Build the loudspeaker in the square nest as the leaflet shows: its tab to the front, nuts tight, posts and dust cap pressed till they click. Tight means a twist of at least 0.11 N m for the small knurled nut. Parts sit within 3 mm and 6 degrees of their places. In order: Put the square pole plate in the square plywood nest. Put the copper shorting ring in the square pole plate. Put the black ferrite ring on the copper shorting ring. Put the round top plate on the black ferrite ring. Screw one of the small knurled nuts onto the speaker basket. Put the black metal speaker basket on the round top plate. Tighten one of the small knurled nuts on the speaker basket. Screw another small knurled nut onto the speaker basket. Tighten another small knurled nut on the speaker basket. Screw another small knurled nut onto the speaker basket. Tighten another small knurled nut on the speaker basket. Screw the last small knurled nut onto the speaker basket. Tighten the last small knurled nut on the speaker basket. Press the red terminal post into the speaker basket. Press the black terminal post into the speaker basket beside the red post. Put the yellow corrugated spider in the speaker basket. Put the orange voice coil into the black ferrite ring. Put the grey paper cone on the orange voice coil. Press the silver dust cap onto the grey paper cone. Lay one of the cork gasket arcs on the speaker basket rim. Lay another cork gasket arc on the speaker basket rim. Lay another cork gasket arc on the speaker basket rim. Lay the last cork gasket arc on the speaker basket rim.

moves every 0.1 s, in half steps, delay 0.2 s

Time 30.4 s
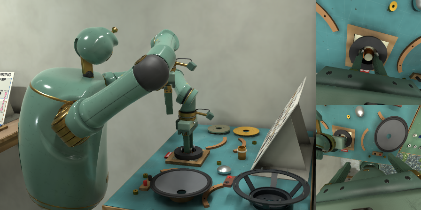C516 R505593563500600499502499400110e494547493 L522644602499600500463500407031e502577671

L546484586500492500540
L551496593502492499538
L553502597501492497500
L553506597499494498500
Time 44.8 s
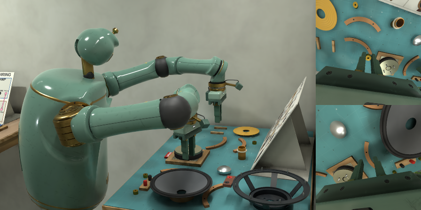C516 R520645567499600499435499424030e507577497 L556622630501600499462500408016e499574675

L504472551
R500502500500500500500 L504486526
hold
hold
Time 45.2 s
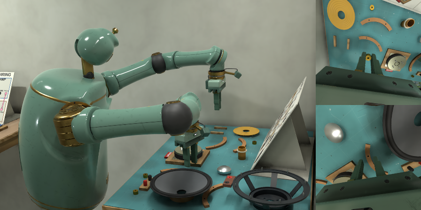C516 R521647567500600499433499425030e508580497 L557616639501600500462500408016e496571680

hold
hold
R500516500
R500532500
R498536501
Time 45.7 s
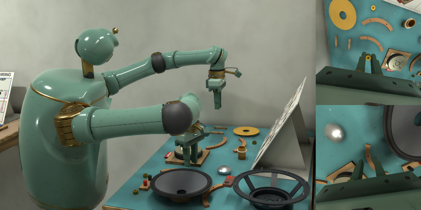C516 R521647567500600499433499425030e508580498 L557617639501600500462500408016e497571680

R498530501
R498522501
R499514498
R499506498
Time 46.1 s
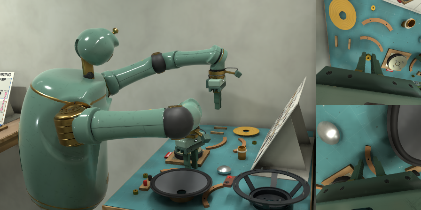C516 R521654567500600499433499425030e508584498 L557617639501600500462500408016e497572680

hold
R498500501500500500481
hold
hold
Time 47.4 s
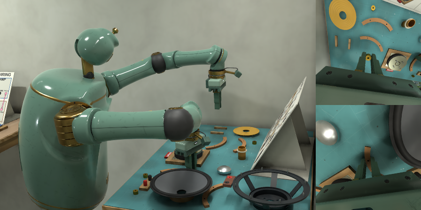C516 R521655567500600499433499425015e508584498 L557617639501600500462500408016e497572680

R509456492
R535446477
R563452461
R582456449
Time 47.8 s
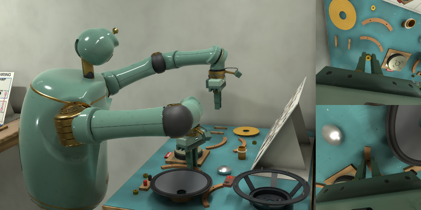C516 R524648565500600499433499425015e507580496 L557617639501600500462500408016e497572680

R585462447
R585470447
R583484448
R570524457
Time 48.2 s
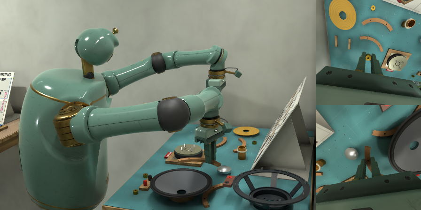C516 R541639554499600499433499426015e505575493 L557617639501600500462500408016e497572680

R549562469
R528570481
R515554491
R505530497
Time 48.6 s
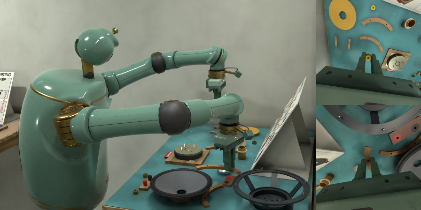C516 R553648547499600499433498425015e506580494 L557617639501600500462500408016e497572680

hold
hold
hold
hold
R498510501500502500500
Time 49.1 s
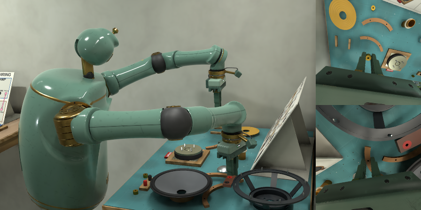C516 R554652546500600499433499425015e507582494 L557617639501600500462500408016e497572680

R498520501502504499500
R500520500
R500514500
hold
hold
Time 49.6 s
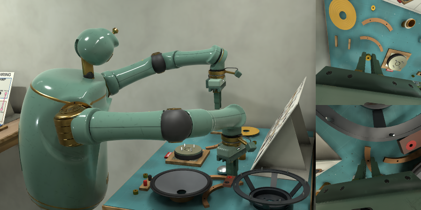C516 R554655546500600500432500427015e507584494 L557617639501600500462500408016e497572680

hold
R497502499500500500514
R497502499500500500509
hold
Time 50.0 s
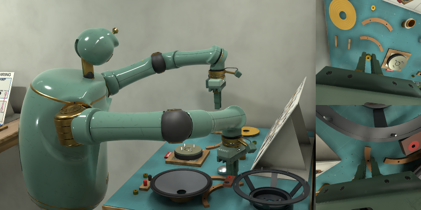C516 R554655546500600500432500427029e507584494 L557617639501600500462500408016e497572680

hold
R500496500
R500478500
R498452501
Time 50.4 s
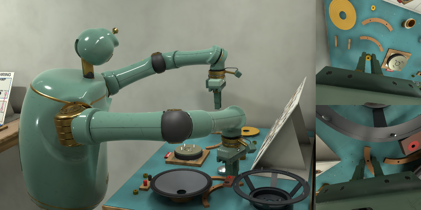C516 R554655546500600500432499427024e507584494 L557617639501600500462500408016e497572680

R497426499
R500412496500500500540
R512420477500494500540
R524440453498488501540
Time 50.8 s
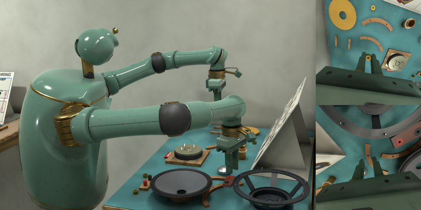C516 R554641546500600500432500427025e506576493 L557617639501600500462500408016e497572680

R539470428498482501500
R548490416500478500500
R553502408500476500500
R553502408499476498500
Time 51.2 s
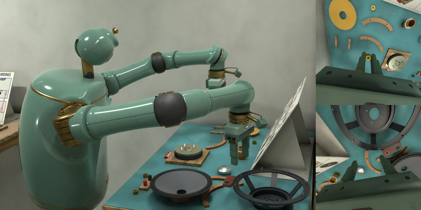C516 R563633530499600500443499418065e503572490 L557617639501600500462500408016e497572680

R549506410499478498500
R544510418499480498500
R536516435499484498500
R523518456499488498500
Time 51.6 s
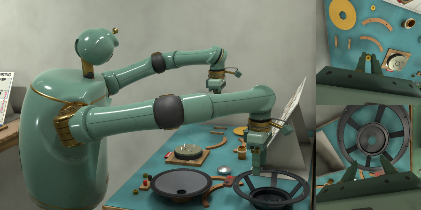C516 R572634514499600500455499411065e504574490 L557617639501600500462500408016e497572680

R511512479
hold
R500500500
hold
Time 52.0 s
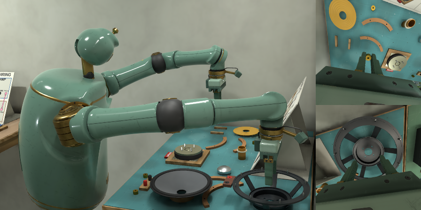C516 R575636508500600499460499408065e505576491 L557617639501600500462500408016e497572680

hold
R498524501
R498546501
R498560501
R500560500
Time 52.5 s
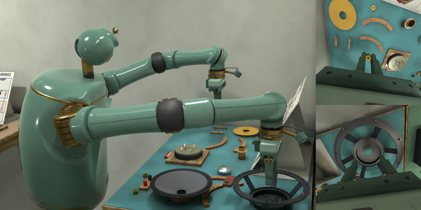C516 R575639508500600499460499408065e505578491 L557617639501600500462500408016e497572680

R498558501
R498552501
R500538500
R500522500
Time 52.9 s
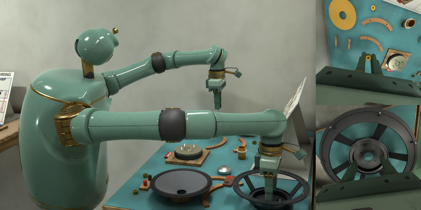C516 R575652508500600499460499408065e506585491 L557617639501600500462500408016e497572680

hold
R498502501500500500516
hold
hold
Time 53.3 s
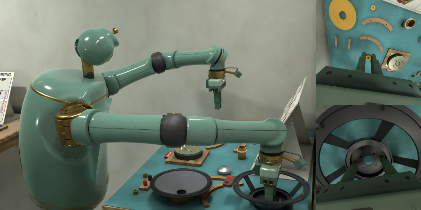C516 R575655508500600499460499408065e506586492 L557617639501600500462500408016e497572680

hold
hold
hold
R497478499
R497450499
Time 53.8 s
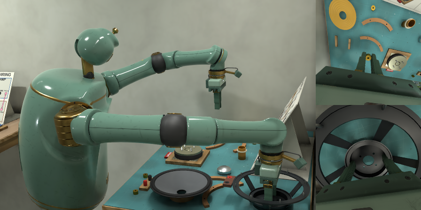C516 R575655508500600499460499408078e506586492 L557617639501600500462500408016e497572680

R498418501
R493406509
R475428540
R455464573
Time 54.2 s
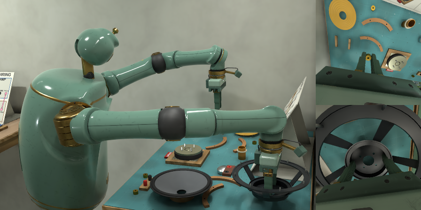C516 R574638510500600499460499408078e505578491 L557617639501600500462500408016e497571680

R445484591498498501500
R443490592
R442492595
R442494595
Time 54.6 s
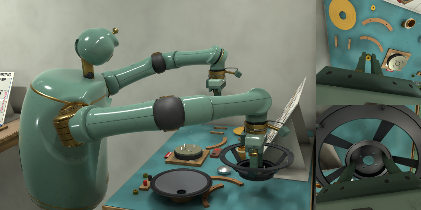C516 R565635526500600498461498408078e503573489 L557617639501600500462500408016e497572680

R443498596503498501500
R441500597e510502524
R442504595e515508533
R442504595
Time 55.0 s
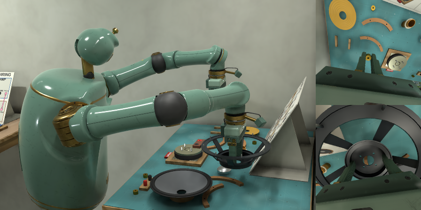C516 R552635548501600499461499408078e505572493 L557617639501600500462500408016e497572680

R443504596501498502500
R443502596
R442502595
R442502595
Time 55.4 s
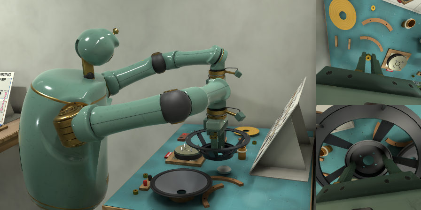C516 R542636566501600499462499408078e508572503 L557617639501600500462500408016e497572680

R442502595
R443504592
R445506591502498499500
R449510583
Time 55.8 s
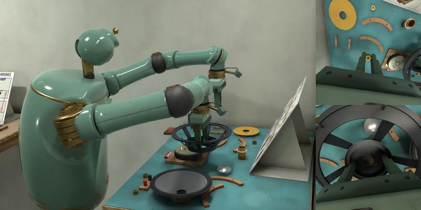C516 R530636586501600499462499408078e510573518 L557617639501600500462500408016e497572680

R460514566501498502500
R473516544501498502500
R485510523
L497500499
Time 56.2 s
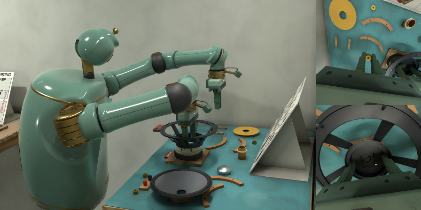C516 R522639601501600499463500407078e510575530 L557617639501600500462500408016e497572680

hold
hold
R499500498
hold
hold
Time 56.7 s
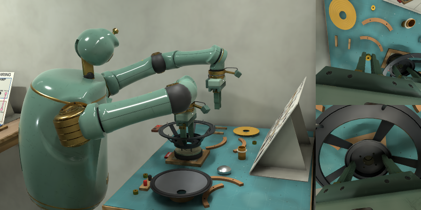C516 R521640601501600500463500407078e510575531 L557617639501600500462500408016e497572680

hold
R500506500
R500512500501500502500
R500514500
R500510500
R497506499
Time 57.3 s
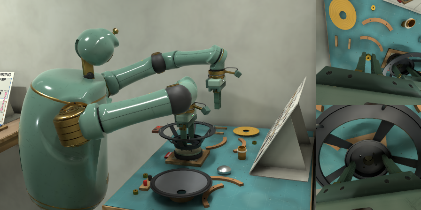C516 R522641601500600500463500407078e510577531 L557617639501600500462500408016e497572680

R497502499
hold
hold
hold
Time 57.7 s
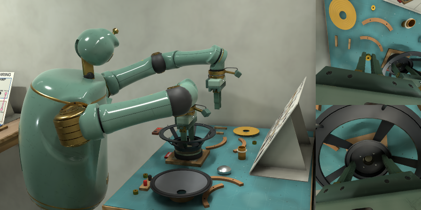C516 R522642601500600500463500407078e510577531 L557617639501600500462500408016e497572680

R497508499
R497516499
R498516501
R498510501
hold
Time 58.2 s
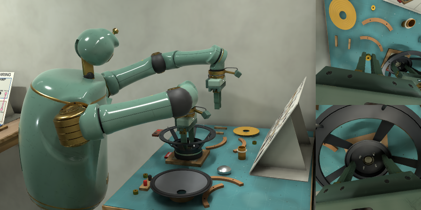C516 R522645601500600500463500407078e510579531 L557617639501600500462500408016e497572680

hold
hold
R499506498500500500490
hold
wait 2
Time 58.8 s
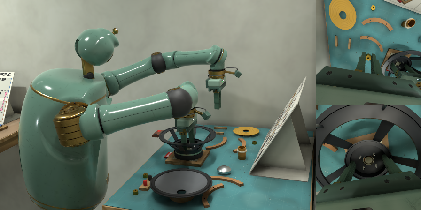C516 R522645601500600500463500407068e510579531 L557617639501600500462500408016e497572680

R497490499
R497472499
R497448490
R494432478e495464473
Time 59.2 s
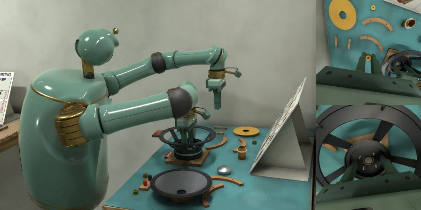C516 R521641601500600500463500407068e510577530 L557617639501600500462500408016e497572680

R489426462
R486428448
R482436438
R482448434
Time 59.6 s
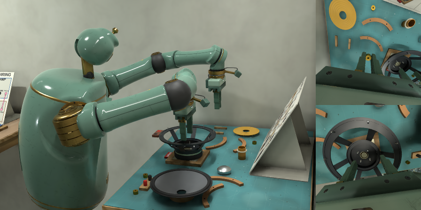C516 R520628594500600500463501407068e509569522 L557617639501600500462500408016e496571680

R484460442
R489472453497500499500
R493484472
R496494489
